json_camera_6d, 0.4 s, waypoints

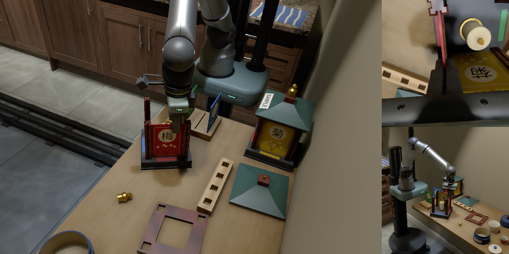R -43 1 816, -7 75 65, -12 -66 74, 2. Camera 686, 8 -75 -65
{"arm": {"position": [-0.043, 0.001, 0.816], "rotation": [-0.990, 0.032, -0.137, -0.124, -0.658, 0.743], "gripper": 0.002}}

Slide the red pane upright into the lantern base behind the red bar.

{"arm": {"position": [-0.042, 0.000, 0.815], "rotation": [-0.989, 0.037, -0.144, -0.132, -0.657, 0.742], "gripper": 0.017}}
